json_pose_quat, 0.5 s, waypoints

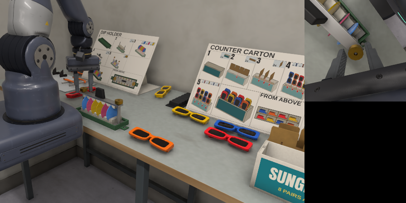R 283 64 894, 0 0 -100, -91 42 0, 38. Base. Camera -250 -661 1180, 75 56 -35, 62 -79 5
{"arm": {"position": [0.283, 0.064, 0.894], "rotation": [0.000, 0.539, -0.842, 0.000], "gripper": 0.038}, "base": [0.000, 0.000, 0.000]}

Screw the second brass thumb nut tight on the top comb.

{"arm": {"position": [0.282, 0.063, 0.952], "rotation": [0.001, 0.537, -0.843, 0.000], "gripper": 0.066}}
